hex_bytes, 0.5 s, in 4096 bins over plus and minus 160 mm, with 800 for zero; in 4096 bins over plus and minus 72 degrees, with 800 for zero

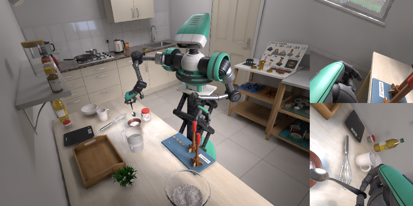R -260 697 1256, -9 91 41, -97 1 -23, 1, tips 18 34 106, 19 56 108, 7 44 65, -10 42 58, -21 41 53. L 255 714 934, -37 57 -73, -89 1 46, 38, tips 15 -10 124, 15 -83 125, 6 -43 74, -10 -40 66, -21 -39 60. Base. Camera 855, -4 49 87, 100 8 0

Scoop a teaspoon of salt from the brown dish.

8608078B7800800800FF58008008007FC80E80A8008008008017F380C7FF7F58118008008008008008009B9800800800800800800800800800800800800800800800800800800
